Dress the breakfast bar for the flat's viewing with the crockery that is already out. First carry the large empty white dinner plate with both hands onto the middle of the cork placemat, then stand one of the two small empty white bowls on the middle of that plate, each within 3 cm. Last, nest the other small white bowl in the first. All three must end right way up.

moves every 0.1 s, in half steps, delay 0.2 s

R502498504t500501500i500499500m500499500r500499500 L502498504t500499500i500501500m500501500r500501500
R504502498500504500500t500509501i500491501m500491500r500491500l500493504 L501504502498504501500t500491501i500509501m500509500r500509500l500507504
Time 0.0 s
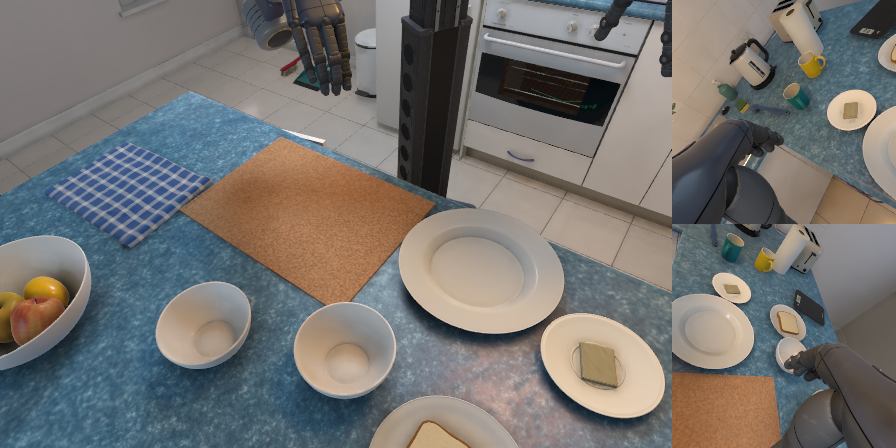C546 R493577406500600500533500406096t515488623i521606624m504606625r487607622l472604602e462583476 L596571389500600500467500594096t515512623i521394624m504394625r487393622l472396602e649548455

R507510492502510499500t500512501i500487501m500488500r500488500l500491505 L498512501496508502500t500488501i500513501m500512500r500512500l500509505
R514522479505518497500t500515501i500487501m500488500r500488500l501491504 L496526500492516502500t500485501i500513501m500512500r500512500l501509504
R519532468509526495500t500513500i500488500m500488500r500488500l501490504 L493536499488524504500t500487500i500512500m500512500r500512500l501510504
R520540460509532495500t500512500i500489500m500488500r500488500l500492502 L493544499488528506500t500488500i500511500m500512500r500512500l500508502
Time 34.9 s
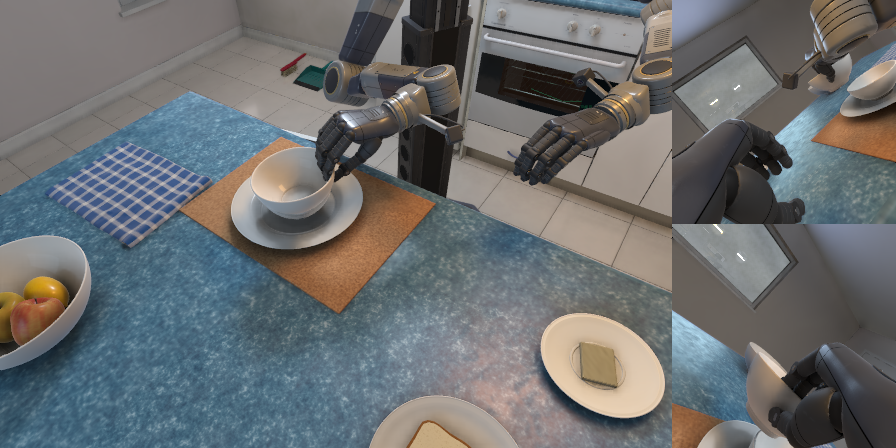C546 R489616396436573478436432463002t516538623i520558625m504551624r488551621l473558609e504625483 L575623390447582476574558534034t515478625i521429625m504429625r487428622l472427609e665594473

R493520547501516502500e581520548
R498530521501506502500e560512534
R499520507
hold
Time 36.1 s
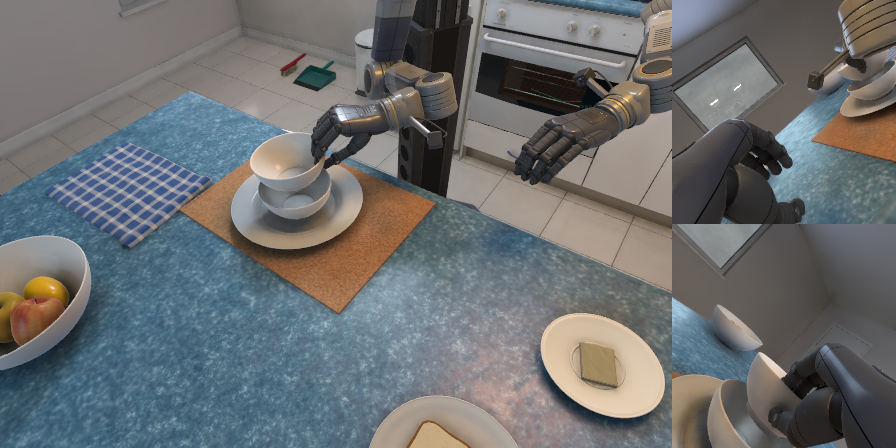C546 R486625408433574489430433474002t516538624i520558625m504551624r488550621l473557609e521630494 L575623390447582476574558534034t515478625i521429625m504429625r487428622l472427609e665594473

R500518500502500499500t498523490i500488495m500497498r500498499l501498499
Rt499508498i500496499m500499500r500499500l500499500
Rt500499500i500501500m500501500r500501500l500501500
R502496504498500501500t500498500i500502500m500502500r500502500l500502500
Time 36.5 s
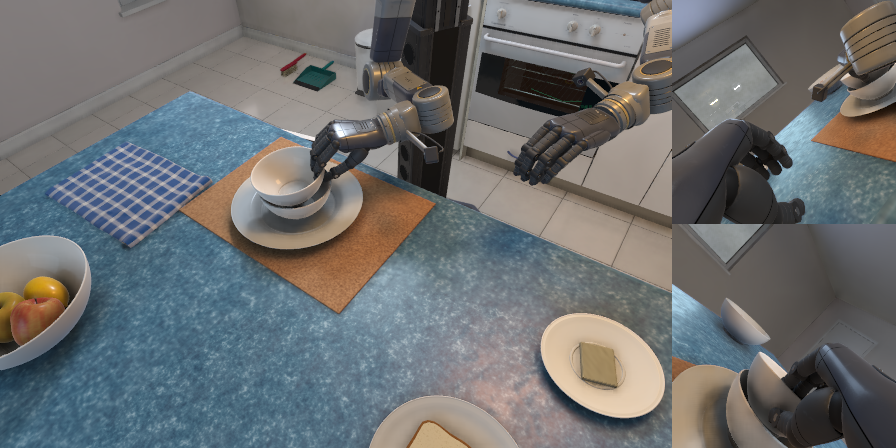C546 R485631406435575491429435473002t516538624i521558625m504551623r488550621l473558609e521630493 L575623390447582476574558534034t515478625i521429625m504429625r487428622l472427609e665594473

Rt500498500i500503500m500503500r500504500l500503500
Rt500497500i500504500m500504500r500505500l500503500
Rt499493500i500508501m500511501r500510500l500508500
Rt499493499i500505500m500510501
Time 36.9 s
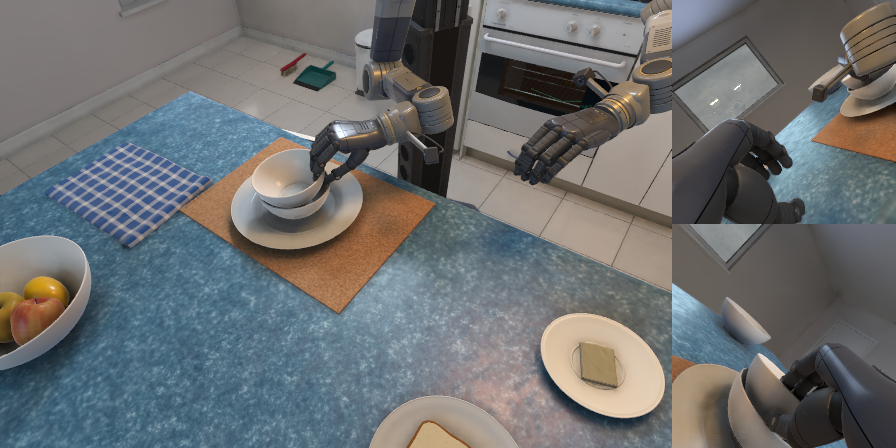C546 R485631406435575490429435473009t516534624i521561625m504554624r488554621l473560609e521630493 L575623390447582476574558534034t515478625i521429625m504429625r487428622l472427609e665594473

Rt498492500i500501500m500508501r500509500l500505500
hold
Rt499494501
R500498504t499494501
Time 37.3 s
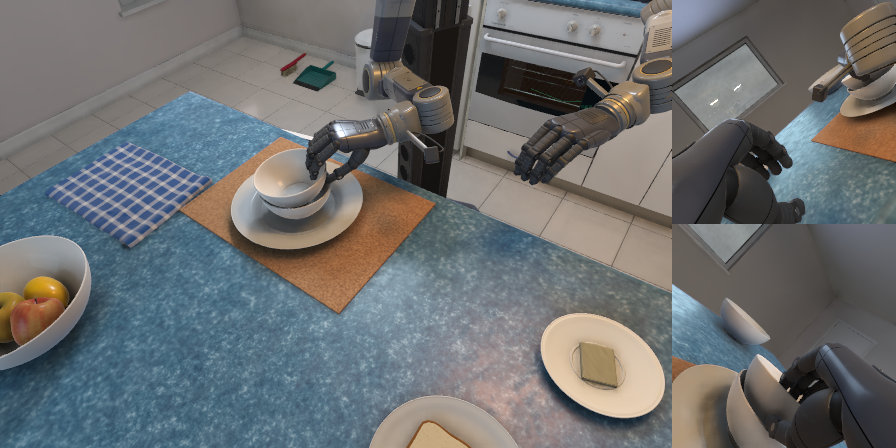C546 R485630406435575490429435473021t515530623i521566625m504565625r488564621l473568609e521630493 L575623390447582476574558534034t515478625i521429625m504429625r487428622l472427609e665594473

R500496504t499494501
R502494504t499494501
R504492503
R507490505t500497501
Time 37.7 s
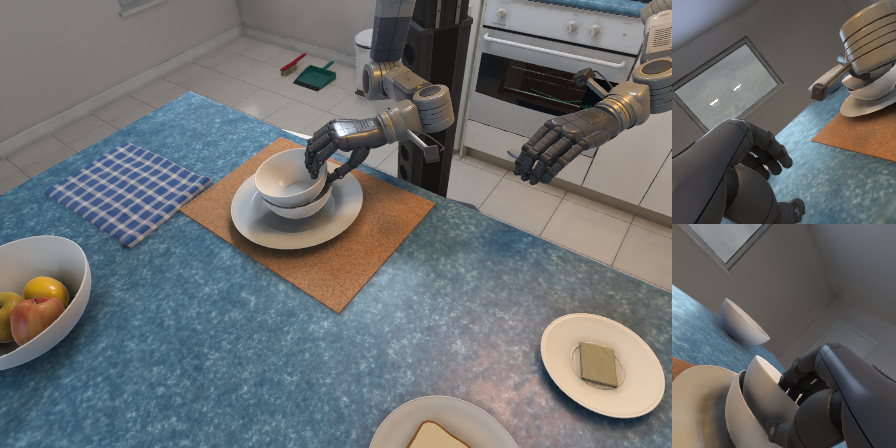C546 R485630406435575490429435473024t514527624i521565625m504566625r488566621l473568609e521630493 L575623390447582476574558534034t515478625i521429625m504429625r487428622l472427609e665594473

R511486508t501500501
R512484510
R511486508t501504500
R506492508t500505499
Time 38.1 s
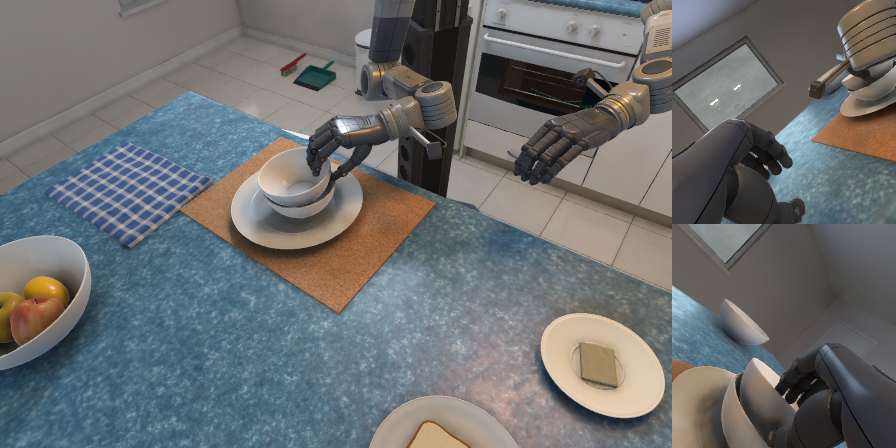C546 R487628407435575490429435473029t515522625i521565625m504566625r488566621l473568609e520630492 L575623390447582476574558534034t515478625i521429625m504429625r487428622l472427609e665594473

Rt500506499
hold
Rt500504499
hold
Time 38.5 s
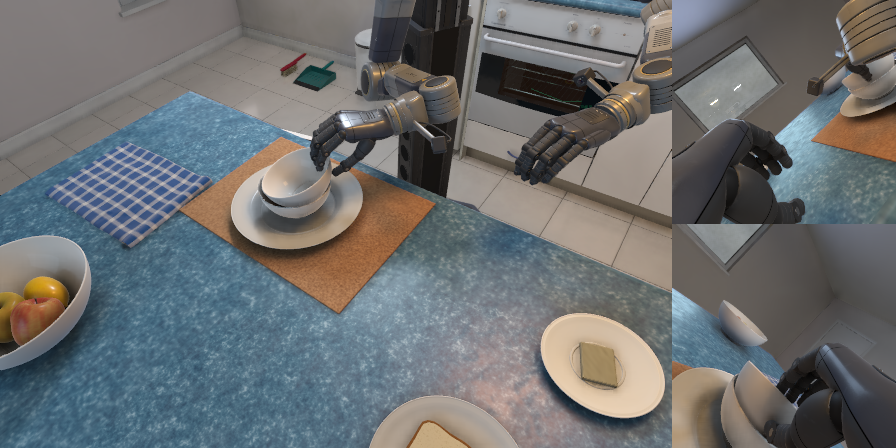C546 R488626408435575490429435473025t515526625i521565625m504566625r488566621l473568609e520630492 L575623390447582476574558534034t515478625i521429625m504429625r487428622l472427609e665594473

hold
Rt500502500
hold
hold
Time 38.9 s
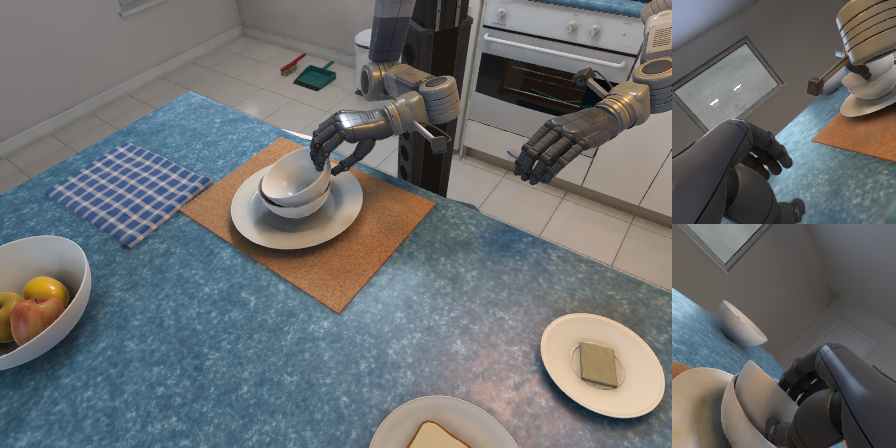C546 R488626408435575490429435473022t515528624i521565625m504566625r488566621l473568609e520630492 L575623390447582476574558534034t515478625i521429625m504429625r487428622l472427609e665594473

R499484503
R502468504t500497500i500504500m500504500r500504500l500505500
R509450504t500489499i500510500m500510500r500510500l500510500
R519436506t500488499
R546438510r500505500e482490448
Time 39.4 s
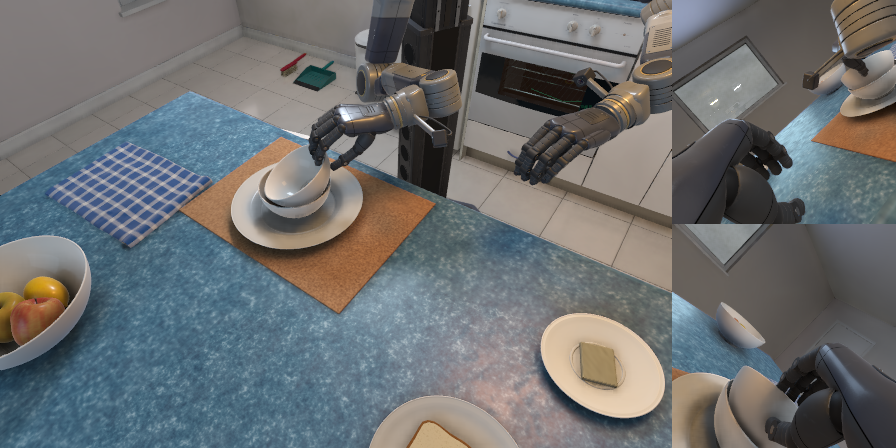C546 R489620408435575490429435473031t515524624i521570625m504570625r488571621l473573609e516629488 L575623390447582476574558534034t515478625i521429625m504429625r487428622l472427609e665594473

R568450514t500498500e509494448
R568464514t500501501e520498456
R556470512e537502472
R548474511e553506484
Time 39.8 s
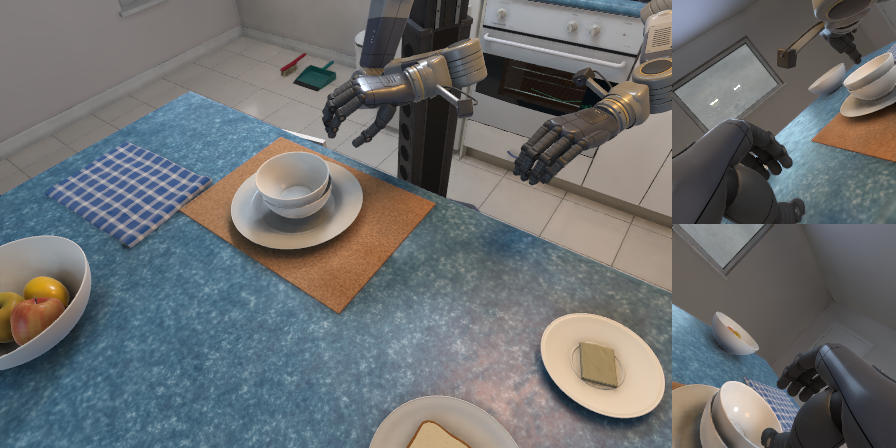C546 R501609410435575490429435473043t515517624i521575625m504576625r488576621l473578609e515628478 L575623390447582476574558534034t515478625i521429625m504429625r487428622l472427609e664594473

R541480510e550506492
R530486507e538504496
R516492505e521500498
hold
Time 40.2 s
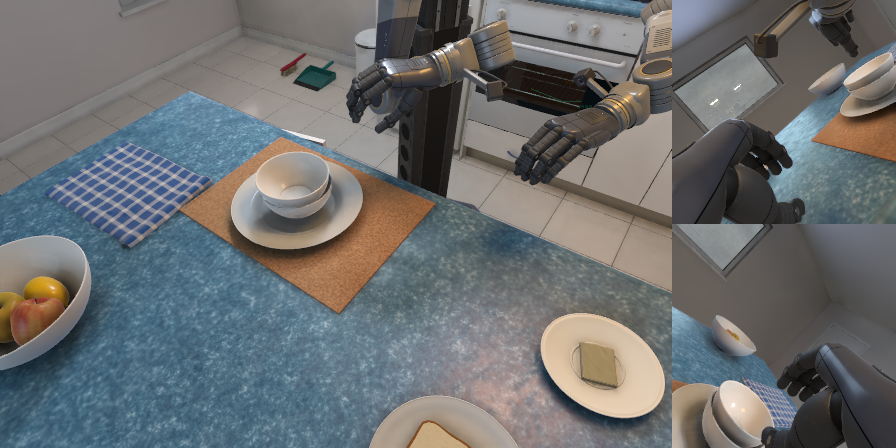C546 R509605411435575490429435473042t515518625i521575625m504576625r488576621l473578609e526629476 L575623390447582476574558534034t515478625i521429625m504429625r487428622l472427609e665594473

hold
hold
hold
hold
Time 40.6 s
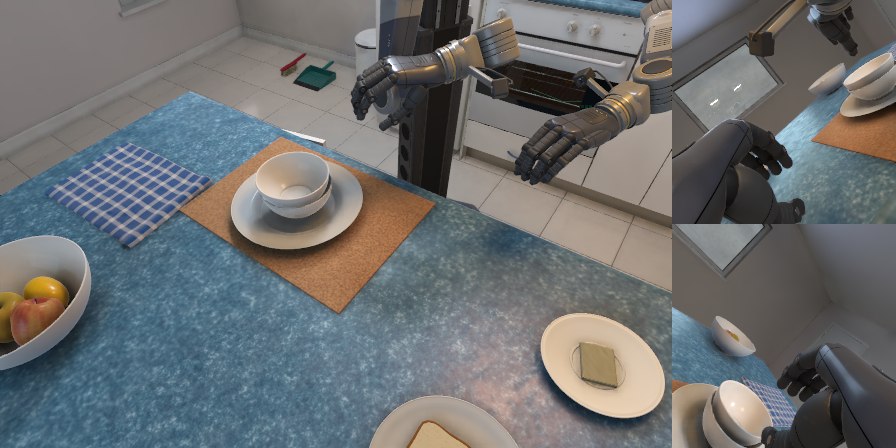C546 R510604411435575490429435473042t515518625i521575625m504576625r488576621l473578609e526629476 L575623390447582476574558534034t515478625i521429625m504429625r487428622l472427609e665594473

hold
hold
hold
hold
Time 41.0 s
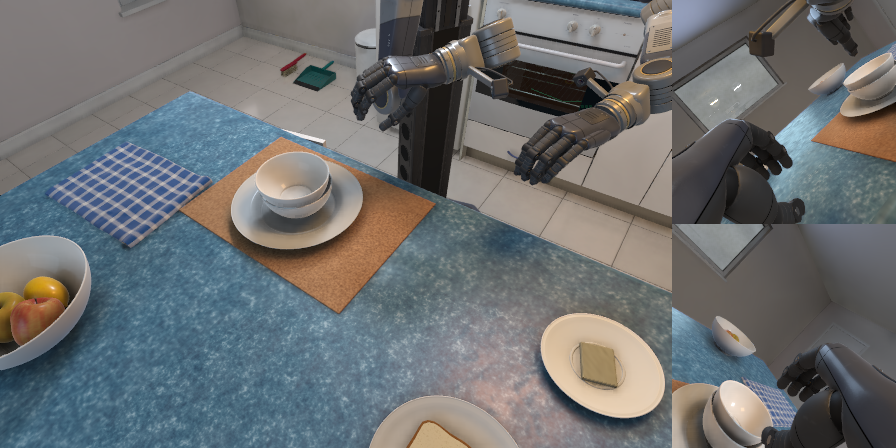C546 R510604411435575490429435473042t515518625i521575625m504576625r488576621l473578609e526629476 L575623390447582476574558534034t515478625i521429625m504429625r487428622l472427609e665594473

hold
hold
hold
hold
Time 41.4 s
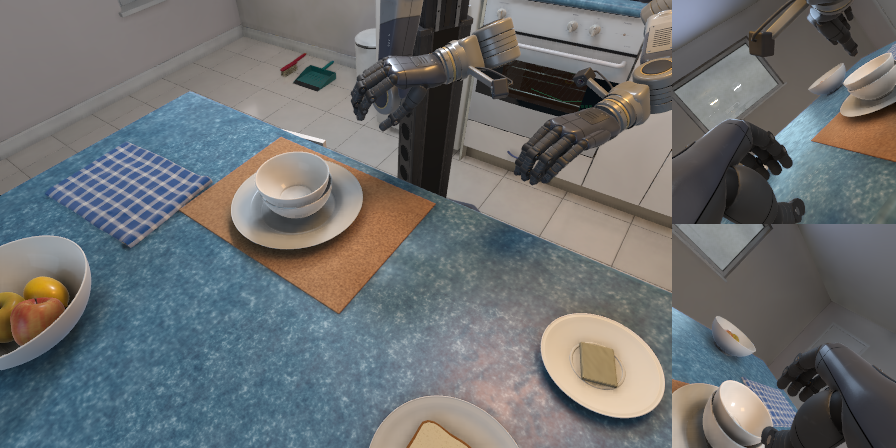C546 R510604411435575490429435473042t515518625i521575625m504576625r488576621l473578609e526629476 L575623390447582476574558534034t515478625i521429625m504429625r487428622l472427609e665594473

done
